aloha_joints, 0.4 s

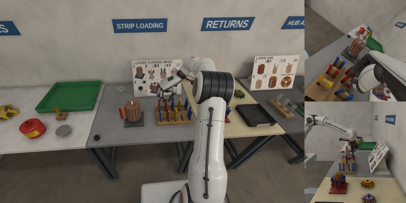R joints 13 40 73 8 95 -142, 673 -12 138, -1 0 -100, 0 100 0, 16, tips 22 48 176, 34 85 178, 9 85 178, -14 57 93, -31 56 85. Torso joints 505. Base. Camera 24 149 756, 72 -6 -69, -9 -100 0
[0.225, 0.694, 1.270, 0.134, 1.661, -2.478, 0.12, 0.022, 0.048, 0.176, 0.034, 0.085, 0.178, 0.009, 0.085, 0.178, -0.014, 0.057, 0.093, -0.031, 0.056, 0.085, 0.505, 0.000, 0.000, 0.000]

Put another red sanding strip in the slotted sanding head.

[0.225, 0.713, 1.293, 0.158, 1.615, -2.487, 0.12, 0.022, 0.048, 0.176, 0.034, 0.085, 0.178, 0.008, 0.086, 0.178, -0.014, 0.057, 0.093, -0.030, 0.056, 0.084, 0.505, 0.000, 0.000, 0.000]
